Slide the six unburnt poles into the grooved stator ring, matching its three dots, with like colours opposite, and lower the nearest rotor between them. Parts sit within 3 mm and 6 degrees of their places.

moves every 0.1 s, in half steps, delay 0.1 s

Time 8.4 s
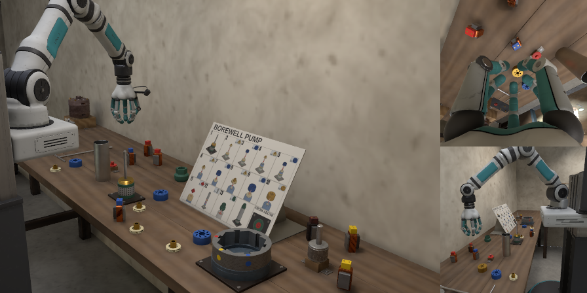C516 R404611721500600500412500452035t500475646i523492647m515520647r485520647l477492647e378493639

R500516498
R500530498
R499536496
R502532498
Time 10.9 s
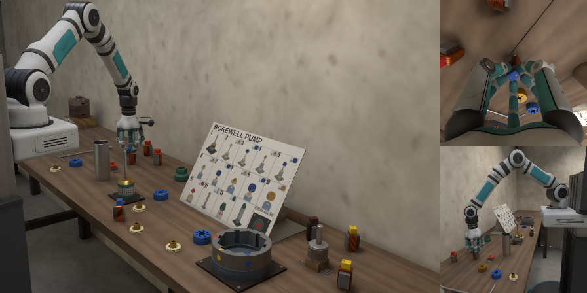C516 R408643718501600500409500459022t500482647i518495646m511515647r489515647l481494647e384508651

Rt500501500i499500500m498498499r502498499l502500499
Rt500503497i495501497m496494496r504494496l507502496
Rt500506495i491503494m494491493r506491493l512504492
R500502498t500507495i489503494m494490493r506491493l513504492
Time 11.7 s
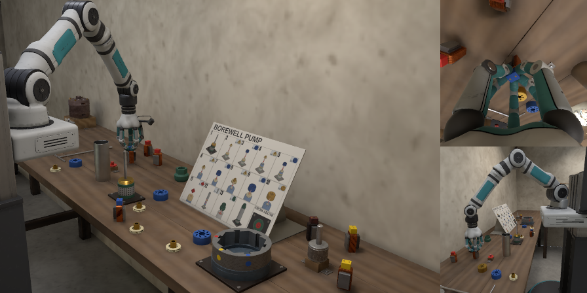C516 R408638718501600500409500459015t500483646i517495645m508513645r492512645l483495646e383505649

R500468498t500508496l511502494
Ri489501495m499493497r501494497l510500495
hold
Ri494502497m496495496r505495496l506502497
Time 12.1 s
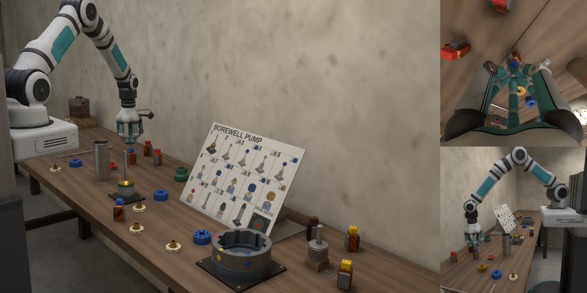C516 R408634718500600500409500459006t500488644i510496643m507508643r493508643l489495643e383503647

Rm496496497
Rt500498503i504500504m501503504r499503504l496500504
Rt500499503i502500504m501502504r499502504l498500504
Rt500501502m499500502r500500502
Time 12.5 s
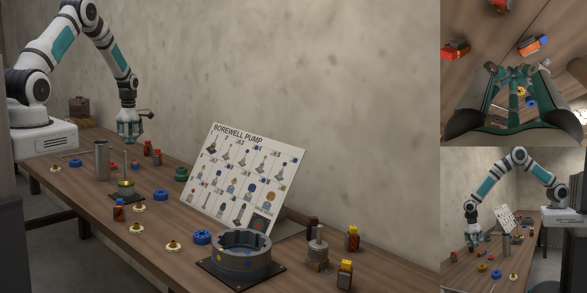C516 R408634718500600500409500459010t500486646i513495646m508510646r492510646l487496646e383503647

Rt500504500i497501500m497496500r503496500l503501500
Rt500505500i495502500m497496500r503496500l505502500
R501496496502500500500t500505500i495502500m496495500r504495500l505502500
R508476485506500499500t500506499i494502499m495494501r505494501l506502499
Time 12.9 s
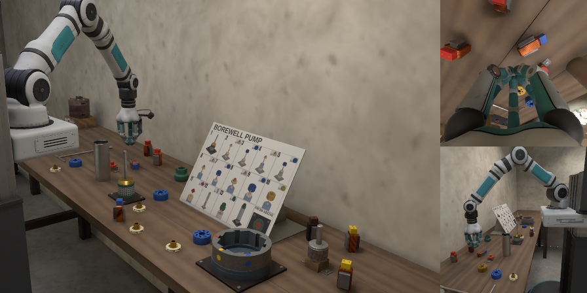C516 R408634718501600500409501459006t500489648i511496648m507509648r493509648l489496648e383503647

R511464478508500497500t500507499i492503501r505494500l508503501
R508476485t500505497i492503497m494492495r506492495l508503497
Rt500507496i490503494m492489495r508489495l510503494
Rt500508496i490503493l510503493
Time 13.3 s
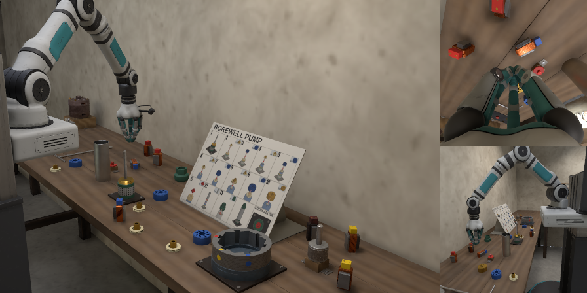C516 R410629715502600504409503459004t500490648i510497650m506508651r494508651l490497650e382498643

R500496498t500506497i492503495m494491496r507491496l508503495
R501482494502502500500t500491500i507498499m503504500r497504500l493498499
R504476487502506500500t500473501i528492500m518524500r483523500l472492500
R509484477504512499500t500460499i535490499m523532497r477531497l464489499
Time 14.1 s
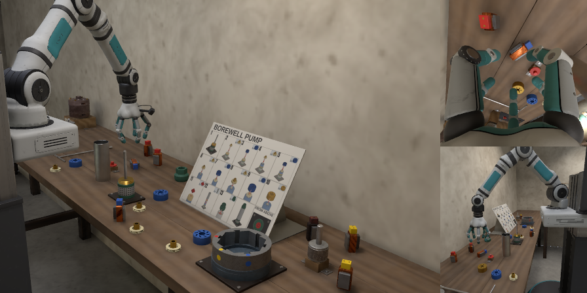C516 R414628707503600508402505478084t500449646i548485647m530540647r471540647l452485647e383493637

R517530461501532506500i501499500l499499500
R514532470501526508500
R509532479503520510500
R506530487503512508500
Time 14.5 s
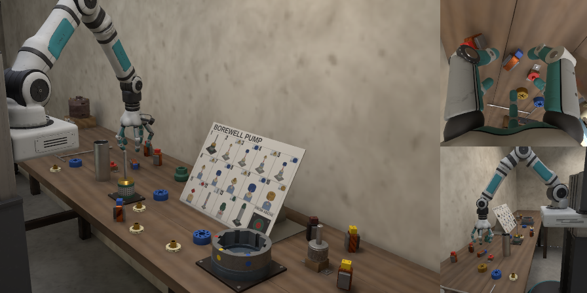C516 R417634701499600509400499499087t500448647i549484647m530541646r470541646l451484647e388494637

R503524492503506506500
R501514496
R500504498500502500500
hold
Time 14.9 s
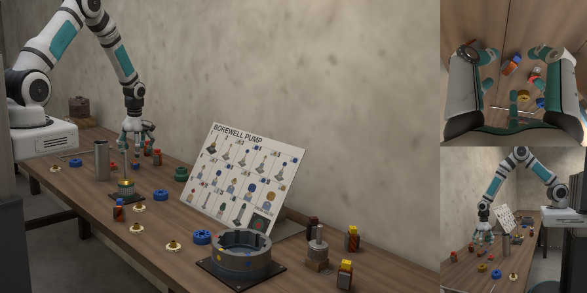C516 R417638700497599510400497502087t500448647i549484647m530541646r470541646l451484647e389496638

R500500498500500500500
hold
hold
R498518502500498500500
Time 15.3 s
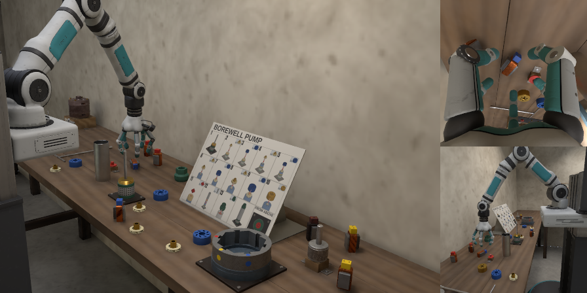C516 R417638700497599510400497502087t500448647i549484647m530541646r470541646l451484647e389496638

R495534505
R495544505500498502500
R498544502
R500548500
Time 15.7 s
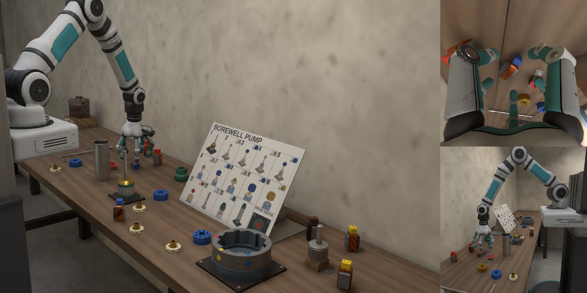C516 R416646701496599510400496500087t500448647i549484647m530541646r470541646l451484647e391501642

R500546498
R500540498
R500532498
R500520498
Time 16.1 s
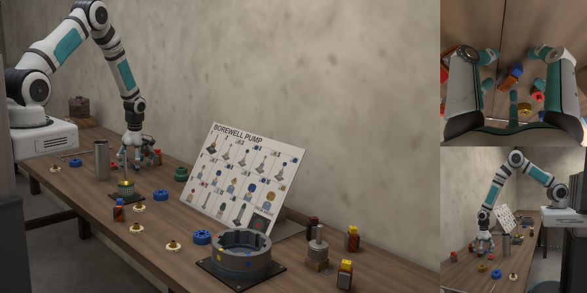C516 R416654701496599510400496500087t500448647i549484647m530541646r470541646l451484647e393507646

hold
hold
Rt500502500i498501500m499499500r501499500l502501500
Rt500505500i495502500m497496500r503496500l505502500
Rt500505500
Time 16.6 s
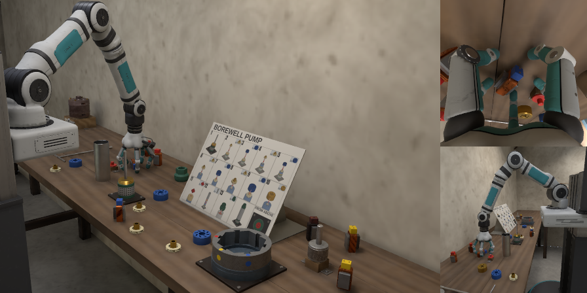C516 R416655701496599510400496500084t500450647i548485647m529540647r470540646l453485647e393507646

Rt500505500i495502500m497496500r503496500l505502500
Rt500505500i495502500m497496500r503496500l505502500
Rt500505500i495501500m497496500r503496500l506502500
Rt500505500i495501500m497496500r503496500l506502500
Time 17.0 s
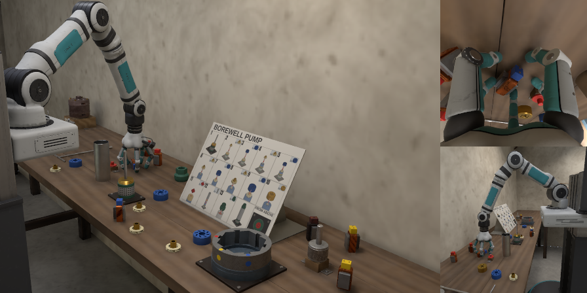C516 R416655701496599510400496500073t500456647i542487647m526536647r474536647l458486647e393507646

Rt500505500i495501500m497496500r503496500l500500499
Rt500505500i495502500m497496500r501500500
Rt500505500i495502500m497496500r499500500
Rt500505500i495502500m497496500r499501500l499500500
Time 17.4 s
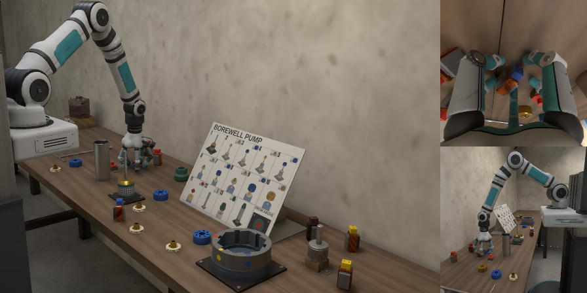C516 R416655701496599510400496500062t500463647i536488647m522531647r476534647l458486646e393507646

Rt500505500i495502500m497496500
Rt500505500i495502500m497496500
Rt500505500i495502500m497496500
Rt500505500i494502500m497496500
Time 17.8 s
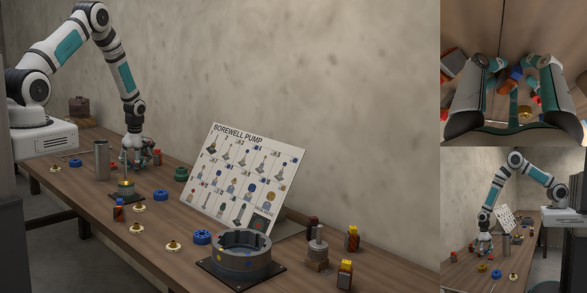C516 R416655701496599510400496500054t500469647i530491647m519526647r475535647l458486646e393507646

Rt500505500i494501500m497496500
Rt500505500i494501500m497496500
Rt500505500i494502500m497496500
Rt500505500i494502499m497496500
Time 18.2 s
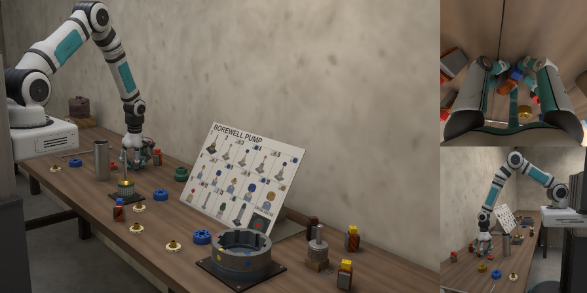C516 R416655701496599510400496500046t500476647i524492647m515521647r475535647l458486646e393507646

Rt500505500i499500499m497496500
Rt500505500i501500499m497496500
Rt500505500m497496500
Rt500505500m497496500
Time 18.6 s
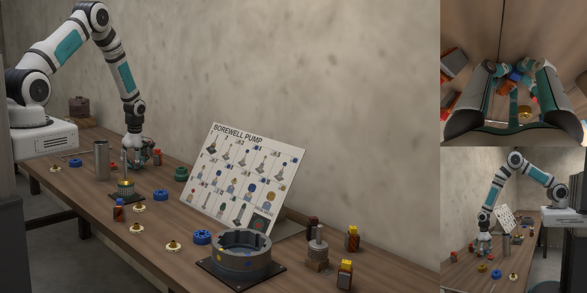C516 R416655701496599510400496500038t500482647i523493646m512517647r475535647l458486646e393507646

Rt500506500m497495500
Rt500504500m497495500
Rt500503498i498501499m498497498r502497499l503501499
Rt500507495i491503496m494491493r506491497l510504497
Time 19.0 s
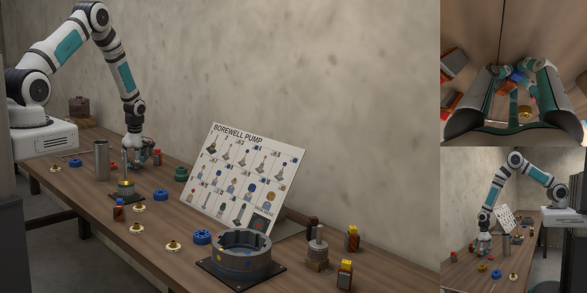C516 R416655701496599510400496500034t500485648i523493646m510514648r475534647l458486646e393507646

Rt500512492i485505492m491486489r510486494l516506495
Rt500513492i485505492m489484488r510486494l516506495
R500490498m491483489r506488496l512507496
R500478498t500508496i493501497m495486493r499494500l503506499
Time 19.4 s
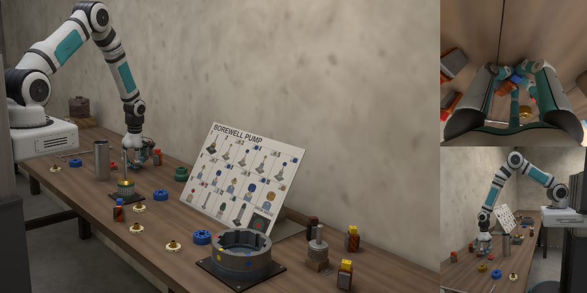C516 R416655701496599510400496500026t500487645i518495644m508514646r483530644l466485644e393507646

R500466500m497486493r497494500l502507499
R500458498m496484492r498492499l503508499
R500470498t500510494i491502495m495482490r499490497l505509498
Rt500511494i489503495m494481489r500488497l507510497
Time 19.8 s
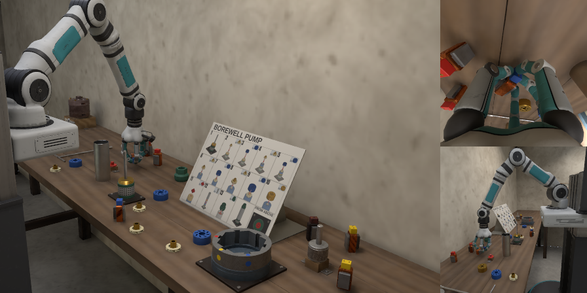C516 R416647701496599510400496500027t500487646i518495644m508514646r482530645l465486645e391502643

Rt501512493i488503494m494480488r500488496l508510496
Rt501512493
R502496498t501511494i489503494m496480489r499488497l507511497
R502484498
R500468500
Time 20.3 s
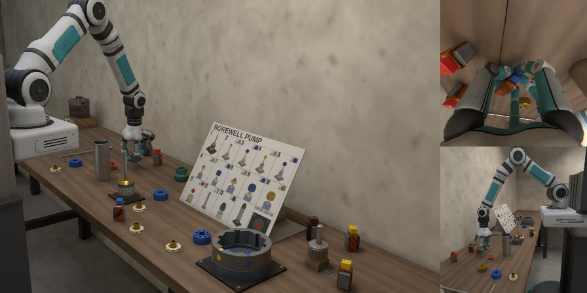C516 R416646701496599510400496500027t500487646i518495644m508514646r482530645l466486645e391501642

R497454504502498498500t501511494m497480489r498487497l507512497
R493448511502496498500
R487448524503488492500t501511494m497479488r497487497
R481452537506480485500t501511493l507512496
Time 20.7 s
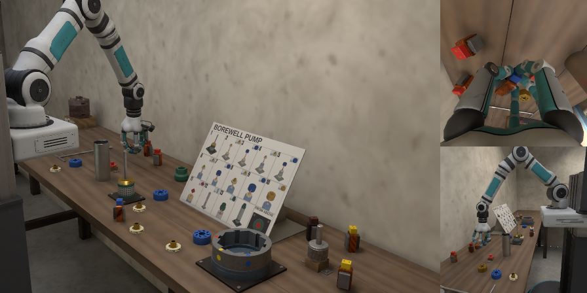C516 R415636704499599511400499496027t500487646i518494644m509514646r482530645l466486645e387496639

R476464546509472477500t501511493m498479488r497486496l507513496
R476480546511466472500t502511493
R476490546510460468500t502511494r496486497
R475496542508460465500t502512494i489504494r495486497
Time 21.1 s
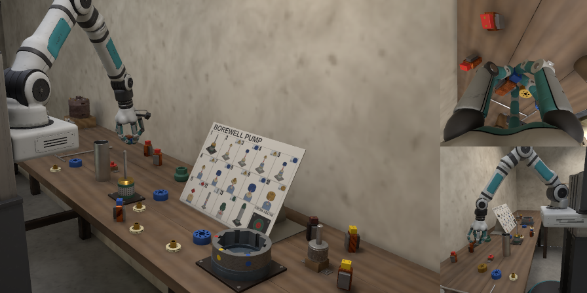C516 R411631714515597519406520473027t500486646i518494644m509513646r482530645l466486645e379493639

R477500539506462465500t502512494
R480502535504466467500t502512494l506514496
R482500533504466467500t502512494r495485497
R482500533502466466500t502512493r495485496
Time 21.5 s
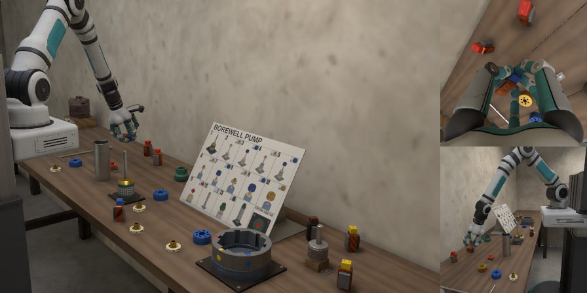C516 R407631723532591527424542451027t500487646i518494644m509513646r482530645l465487645e373495643

R480500535499468464500t502511493
R481500537497466462500t502511493
R479500539497466458500t502511494
R479500541494466456500t502511494
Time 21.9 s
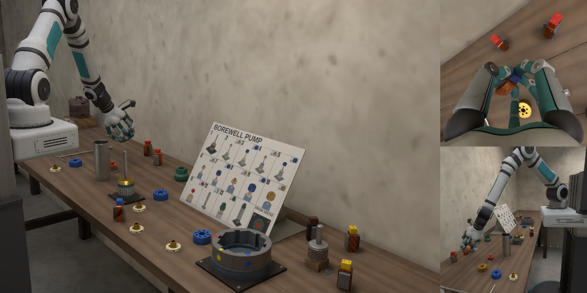C516 R403631731549580535452558434027t500486646i518494644m509513646r482530645l465487645e366499648

R479500541492468457500t503511494m498479489l506514496
R479500541490470457500t503512494
R479502539490472455500t503512494
R479502539488474453500t503511494l506515496
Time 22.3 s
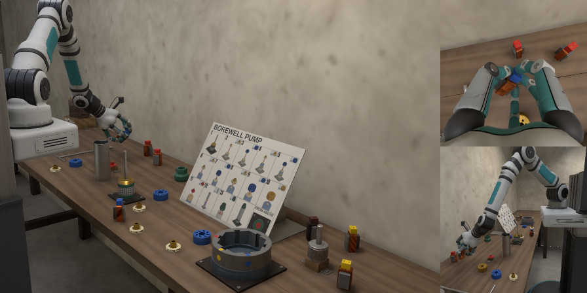C516 R399630741564564543489563423027t500487646i518494644m509513646r482530645l465487645e359507655

R479502539486476453500t503511493i490505494
R479502539484478454500t503511493
R481506539484480452500t503511494
R479510541484482452500t503511494
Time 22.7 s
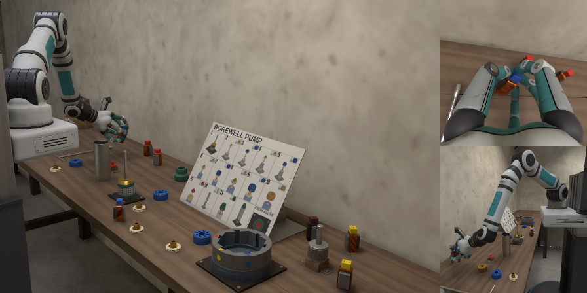C516 R395631750575545548522551417027t500487646i518495644m509513646r482530645l465487645e353519661

R479518541482484456500t503511494
R479528541485486460500t503511494
R484540534488490467500t503511494
R487546526491494479500t503511494
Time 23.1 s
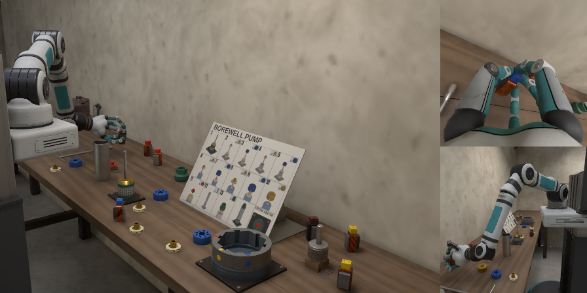C516 R391636759582528551543531415027t500487646i518495644m509513646r482530645l465487645e348537667

R492542515496498488500t503511494
R497534504499498494500t503511494
R498526500t503511494
R500512498t503511494
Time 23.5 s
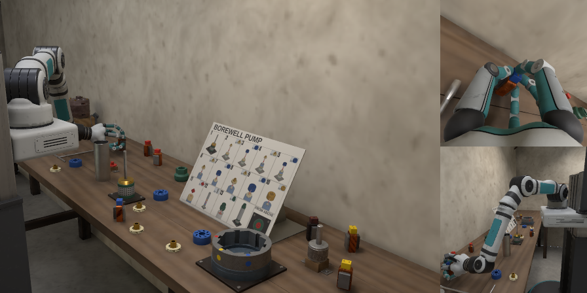C516 R390643761582524551545526415027t500487646i518495644m509513646r482530645l465487645e347547669

Rt503511494
Rt503511494
Rt503511494i490505495
Rt502507496i494503497m498487493r501493498l504509497
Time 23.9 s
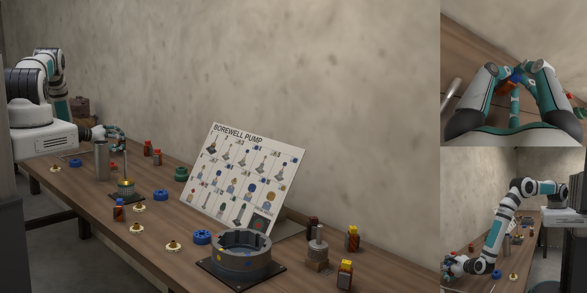C516 R390644761582524552546526415027t500487646i518495644m509513646r482530645l465487645e347547669

Rt500501500i499500500m500498499r500498500l501502500
Rt500499500i501500500m501500500r499500500l499500500
Rm501500500r498500500
Rt500499500i501500500l499500500
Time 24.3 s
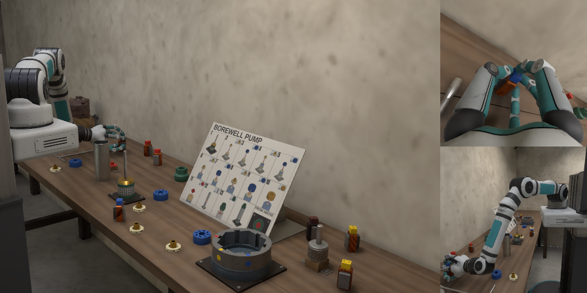C516 R390644761582524552546526415031t500485646i518494644m510515647r482532645l463486646e347547669

Ri502499500m501500500r499500500
Rt500496500i504498500m503502499r497502500l497499500
Rt500487499i509497501m508509499r493506500l491498500
Rt500482500i513496502m511514500r488510501l487498501
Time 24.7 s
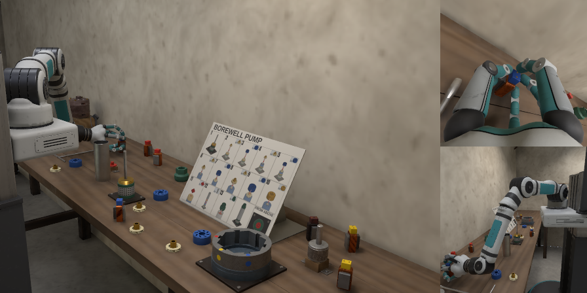C516 R390644761582524552546526415036t500482646i521493644m511516646r480534645l461485646e347547669

Rt500482501i514495502m510514501r489510501l487498501
Rt500485501i514495502m509512501r491509501l488497501
Rt500488500i513496500m507510500r494508500l489497500
Rt500489500i512496500m507509500r494509500l489497500
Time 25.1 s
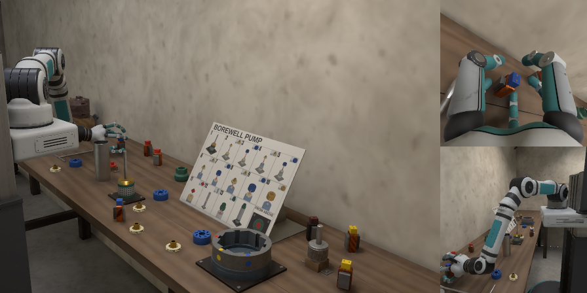C516 R390644761582524552546526415077t500458647i539487647m524534647r466546647l444482647e347547669

Rt500492500m505507500r496506500
Rr498503500l497499500
Rr499500500
Rr501499500
Rr501498500l500500499
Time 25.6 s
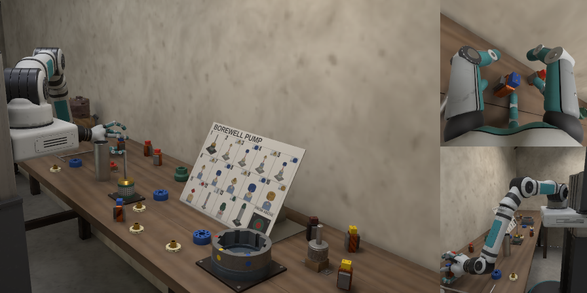C516 R390644761582524552546526415091t500450647i547485646m529540647r464549647l439480646e347547669

Rr502498500
Rr502497500
hold
Rr502497500
hold
Rr502497500l499499501
Rl498499501
Rr502497500
Rl499500500
Rr502497500
Rr502497500
Rr502497500
hold
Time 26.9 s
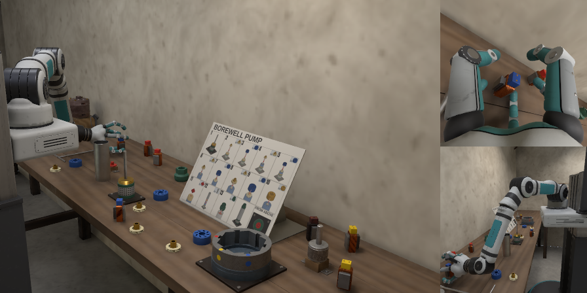C516 R390644761582524552546526415084t500450647i547485646m529540647r470542647l438480647e347547669

Rr501498500
Rl499501499
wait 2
R496486497
R491470493
R489454489502502504500l501500500
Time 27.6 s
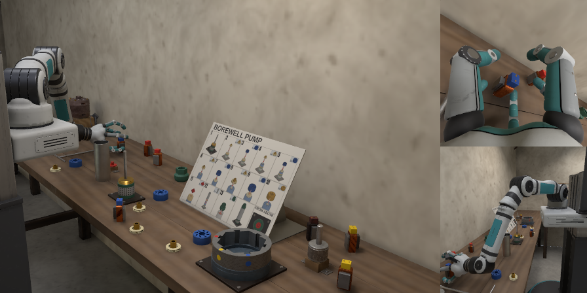C516 R389641761582524552546526415084t500450647i547485646m529540647r470540647l438481646e346544668

R487448490506504511500t500502500i499501500m499498500r501499500l503500500
R489450491513508523500t500506500i495502500m497496500r503496500l506501500
R493458495521512534500t500509500i492503500m495493500r505493500l509502500
R498468496526516541500t500510500i490503500m494491500r507491500l510503501
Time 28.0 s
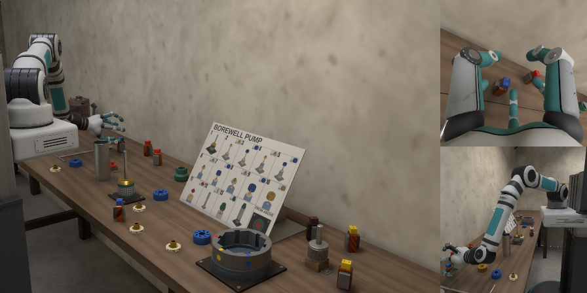C516 R386632759581530550538537416077t500454647i544486647m527538647r472538647l442481646e346535666

R500474498528518545500t500510500i489503500m493491500r507491500l511504501
R502480498528520545500t500511500i489503500m493491500r507491500l511504500
R504482499526524545500t500511500i489504500m493491500r507491500l511504500
R506486499524526543500t500506500i493502500m497495500r504494500l511504500
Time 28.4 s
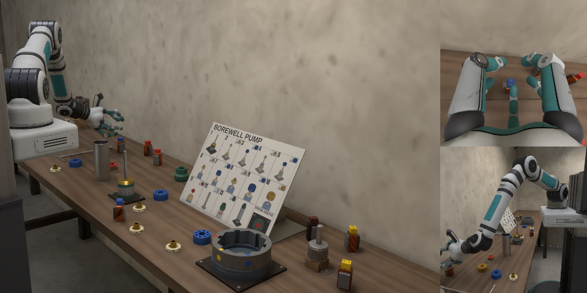C516 R386627759575548546506564424047t500470647i530490647m518526647r481526647l456486647e349522662

R504486499524526543500t500505500i495502500m497495500r503495500l511503500
R504488499524528543500i496501500m498496500r503496500l511503500
R504488501522530544500l511503500
R504492501520532542500t500501499m499499499r501498499l505502499
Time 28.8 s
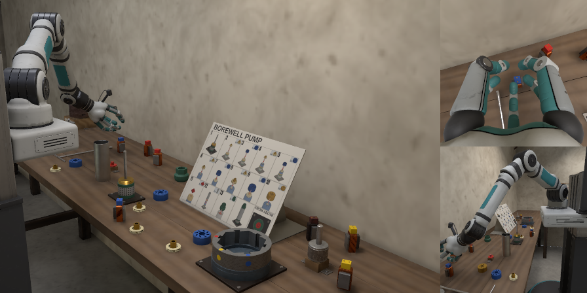C516 R387625759566563541470573438036t500475647i525492647m515521647r485521647l469490647e352516660

R504492499519534540500m499500500l507503500
R506496499519536540500l505502500
R506496501517538538500
R504498501515538538500t500500501
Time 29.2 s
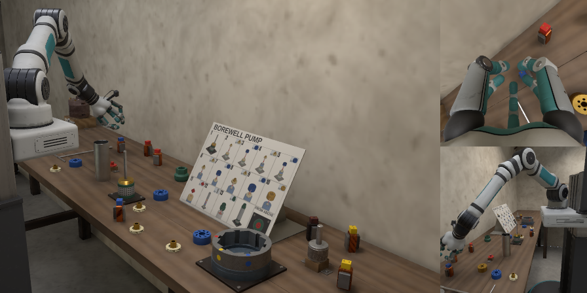C516 R387624760556575535436566461034t500475646i524492647m515521647r485520646l475492647e356513658

R504500499513540537500
R504500499513542537500
R506502499511542535500
R506502499509544535500
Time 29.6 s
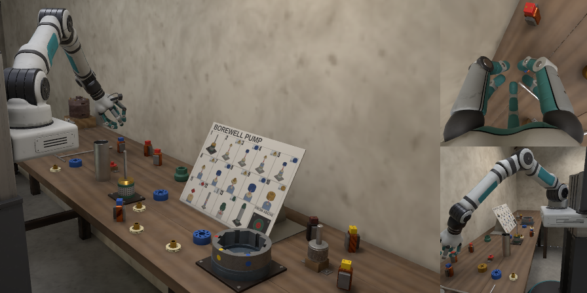C516 R388624760544586527413548490034t500475647i524492647m515521647r485520646l476492647e360513658

R504504499508544533500
R504504501506546531500
R504504501504546530500
R506506499502548530500
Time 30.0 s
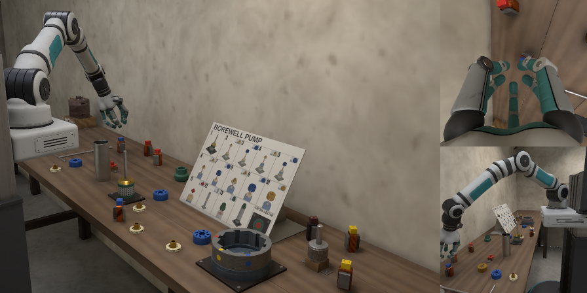C516 R388625760530594518406526523034t500475647i524492647m515521647r485520646l476492647e364516660

R506506499500548530500
R506508499498548529500
R504508499497548527500
R504508499495548523500
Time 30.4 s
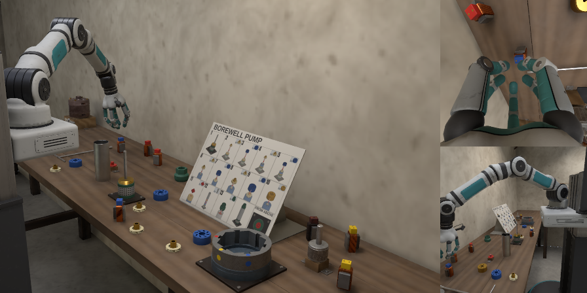C516 R389627760515598509417507556034t500475647i524492647m515521647r485520646l476492647e369522662

R506506499495546521500
R504508499494540519500
R504506499494532515500
R502506500495524511500
